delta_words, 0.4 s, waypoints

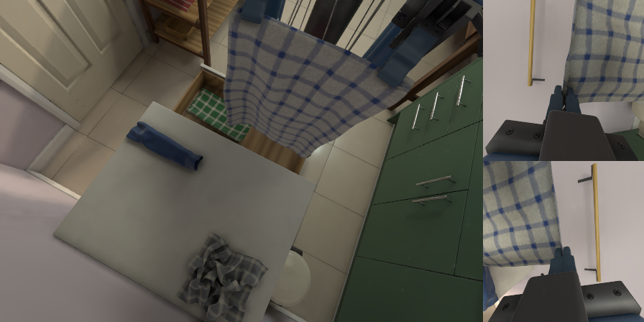R 35 232 287, -23 28 -93, -7 -96 -27, 3. L 218 232 196, -62 27 -74, 17 96 21, 9. Base. Camera 1521, 8 95 30, 100 -8 0

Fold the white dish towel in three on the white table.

R left 4 away 3 tipaway 0 open 2 L left 4 up 1 away 2 tipaway 0 close 4 B500501500
